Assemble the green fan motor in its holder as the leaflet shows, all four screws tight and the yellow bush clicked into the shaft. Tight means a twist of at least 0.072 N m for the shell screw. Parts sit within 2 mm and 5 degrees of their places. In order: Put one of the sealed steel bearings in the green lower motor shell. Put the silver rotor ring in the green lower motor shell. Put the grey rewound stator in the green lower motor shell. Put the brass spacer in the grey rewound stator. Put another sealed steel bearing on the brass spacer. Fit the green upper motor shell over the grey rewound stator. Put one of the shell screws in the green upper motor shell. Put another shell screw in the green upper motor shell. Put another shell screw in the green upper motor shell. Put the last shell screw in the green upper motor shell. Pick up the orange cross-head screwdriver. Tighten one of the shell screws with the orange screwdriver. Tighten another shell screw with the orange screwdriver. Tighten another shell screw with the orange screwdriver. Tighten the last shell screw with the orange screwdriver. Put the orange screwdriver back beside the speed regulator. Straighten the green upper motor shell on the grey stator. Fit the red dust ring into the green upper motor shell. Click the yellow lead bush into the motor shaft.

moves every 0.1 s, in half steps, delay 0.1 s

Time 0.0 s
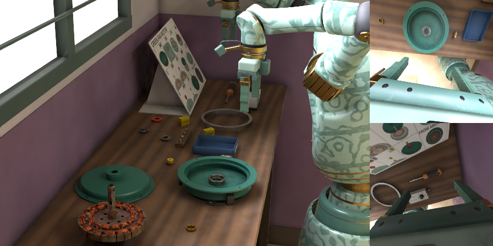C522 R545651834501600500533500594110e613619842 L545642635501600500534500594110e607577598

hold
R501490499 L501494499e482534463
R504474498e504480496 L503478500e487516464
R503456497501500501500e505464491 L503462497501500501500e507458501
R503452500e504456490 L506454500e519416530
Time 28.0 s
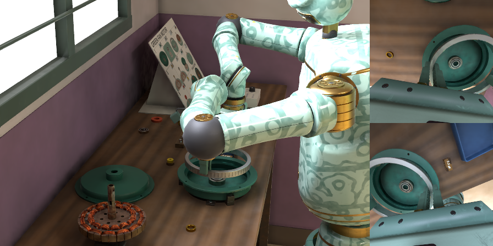C522 R535683649500600500546500589009e537611719 L516681611500600499545501589010e512626540

hold
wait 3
R503510500504498498500 L504516498504500498500
R503520500507498495500 L504534498507500495500
R503524497 L503536497
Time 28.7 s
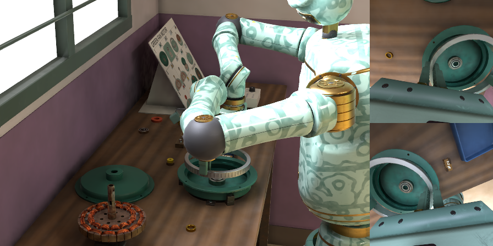C522 R535683649500600502546498589009e537611719 L516682612500600501545499589010e512627539

R500518497 L500524497501500499500
R501510499 L503512497
R500502497 L501502496
R498498496
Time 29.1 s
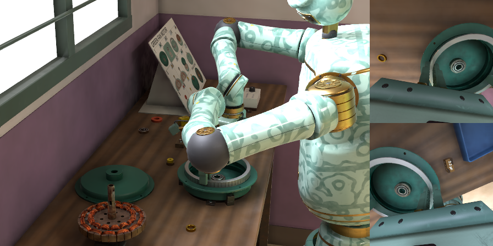C522 R535688649502600504545496589009e536613716 L516688611502600503545496589010e514632537

R500498497 L500500497
R501502499499500501500 L501500499499500501500
R503506500497500503500 L500500500496500502500
R501508501496500502500 L501502501495500503500
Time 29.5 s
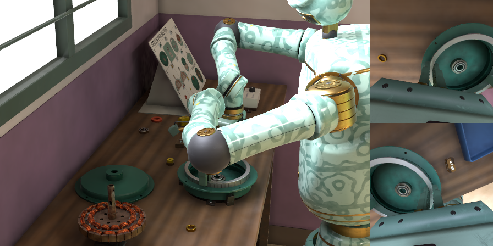C522 R535689648502600503545496589009e535614716 L516689611502600503545497589010e514632537

R503510503496500502500 L503504503495500503500
R501506501
hold
hold
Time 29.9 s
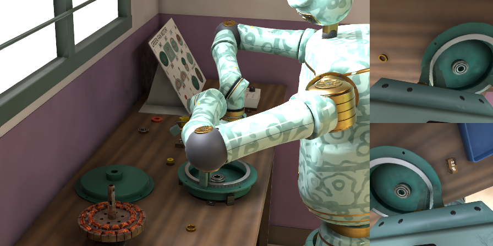C522 R535691649500600501545499589009e536616718 L516690611500600500545500590010e513632539

R501500501500500500517 L501498501500500500516
hold
hold
hold
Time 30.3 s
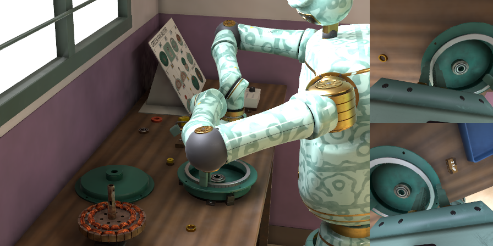C522 R535691649500600501545499589026e536616718 L516690611500600500545500590010e513632539

hold
hold
hold
hold
R501490499 L501490499
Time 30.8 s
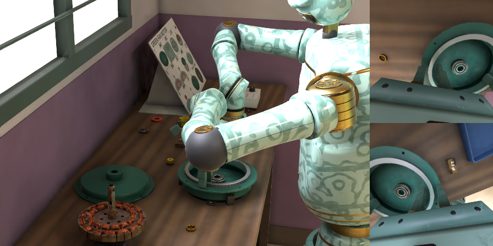C522 R535691649501600501545499589026e536616718 L516690611500600500545500590026e513632539

R501472499 L501474499
R504456520 L487460488
R509450559 L466456469500498500500
R514450593 L443454449499488499507
